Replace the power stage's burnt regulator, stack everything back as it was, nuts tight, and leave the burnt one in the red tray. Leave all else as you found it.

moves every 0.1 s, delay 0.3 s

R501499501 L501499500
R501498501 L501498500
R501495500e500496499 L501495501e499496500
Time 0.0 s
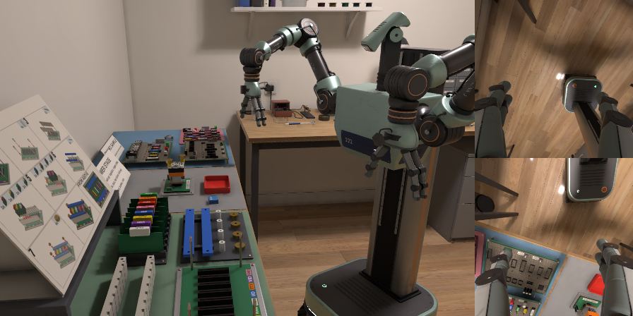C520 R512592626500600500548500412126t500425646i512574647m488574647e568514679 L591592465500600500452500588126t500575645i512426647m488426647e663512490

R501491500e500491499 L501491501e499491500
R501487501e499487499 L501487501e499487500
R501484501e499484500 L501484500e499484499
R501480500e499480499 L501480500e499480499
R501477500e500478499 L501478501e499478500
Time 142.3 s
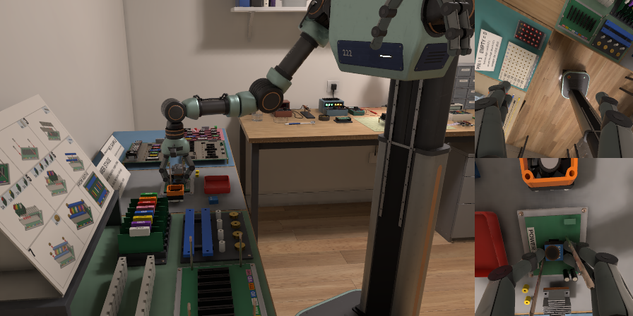C520 R448626553500600500400500490027t500478645i512522647m488521647e523561580 L566510407500600500452500588126t500575645i512426647m488426647e639429431

Rt500508497i500494498m500492497
Rt500509497i500494498
hold
hold
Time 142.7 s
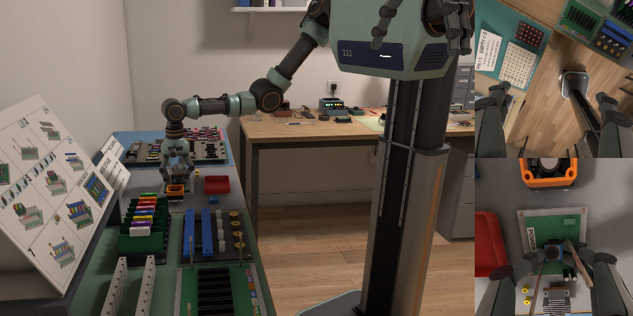C520 R448626553500600500400500490025t500479645i512521646m488520647e523561580 L566510407500600500452500588126t500575645i512426647m488426647e639429431

R501497500m500492498
R501494500
R501488501
R501481501
R500470501
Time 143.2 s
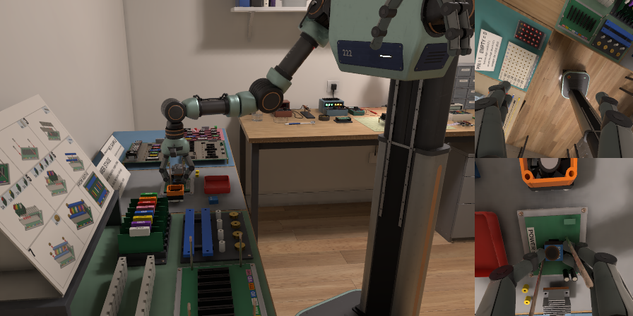C520 R448626553500600500400500490024t500479645i512521646m488520647e523561580 L566510407500600500452500588126t500575645i512426647m488426647e639429431

R500461501
R500456501
R502459500500499500500
R507468501500495500500
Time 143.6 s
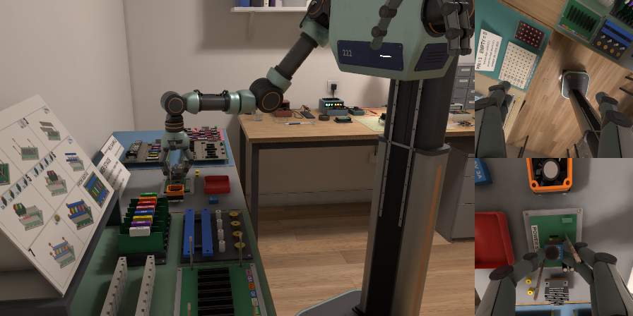C520 R448619553500600500400500490024t500479645i512521646m488520647e523561581 L566510407500600500452500588126t500575645i512426647m488426647e639429431

R514478501500489499500
R527492502500478499500
R537500502500468500500
R545508502500460500500
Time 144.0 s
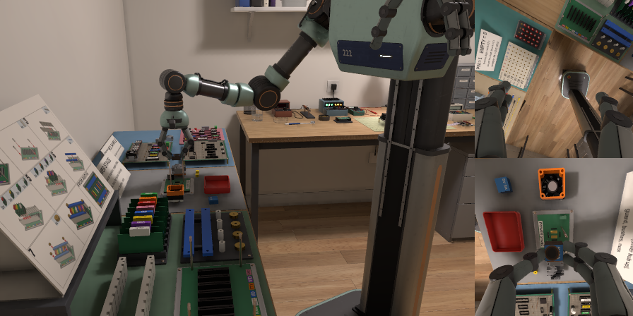C520 R449602553499600500401499488024t500479645i512521646m488520647e521560584 L566510407500600500452500588126t500575645i512426647m488426647e639429431

R546513502500457500500
R543522502500456500500
R537529502500457500500
R529533501500460499500
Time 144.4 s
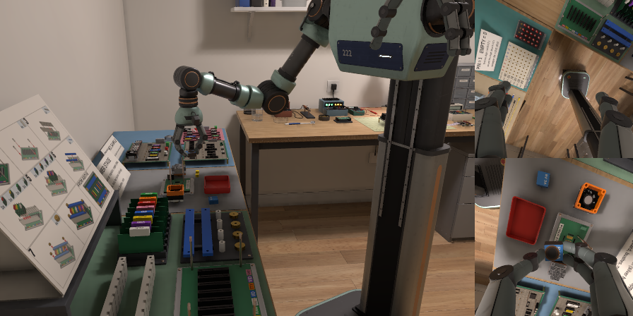C520 R462602553500600500414500448024t500479645i512521646m488520647e530565589 L566510407500600500452500588126t500575645i512426647m488426647e639429431

R520531501500465499500
R511524501500474500500
R505516501500484500500
R501507501500493500500
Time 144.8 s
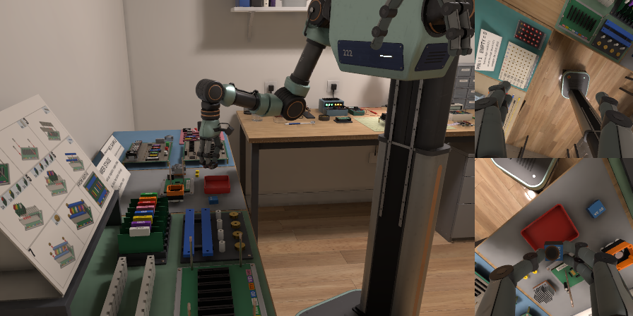C520 R478613553500600500460500409024t500479645i512521646m488520647e545571592 L566510407500600500452500588126t500575645i512426647m488426647e639429431

R500501501500498500500
hold
hold
R501504500
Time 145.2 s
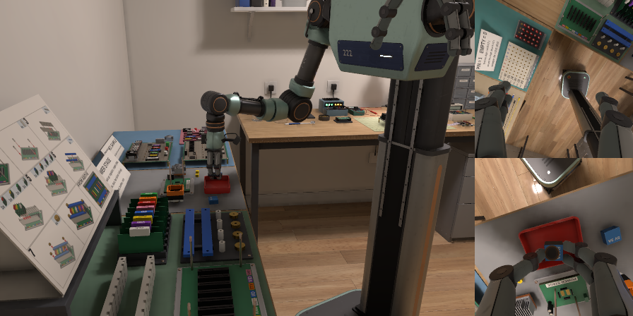C520 R481621553501600500485500401024t500479645i512521646m488520647e549572592 L566510407500600500452500588126t500575645i512426647m488426647e639429431

R501510500
R501515501
R501516501
R501513501
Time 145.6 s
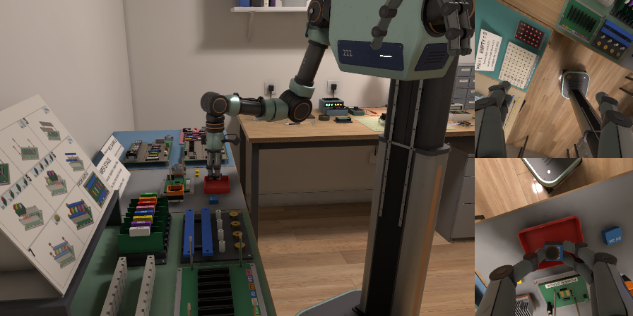C520 R481622553501600500485500401024t500479645i512521646m488520647e549572592 L566510407500600500452500588126t500575645i512426647m488426647e639429431

R501508500
hold
hold
R500499501
